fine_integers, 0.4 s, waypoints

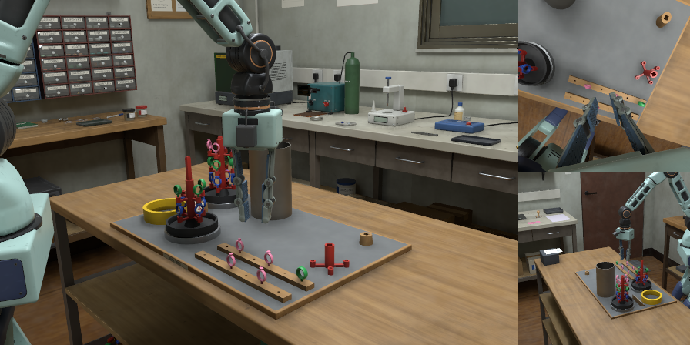R 457 70 122, -1 1 -100, 85 -52 -1, 29. Base. Camera 215 -782 429, 27 93 -26, 96 -29 -3
45655,7004,12195,-27354,-15268,17,2880,0,0,0

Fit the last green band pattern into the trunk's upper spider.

48859,-274,10264,-30188,-8554,-7,2880,-9,2,0
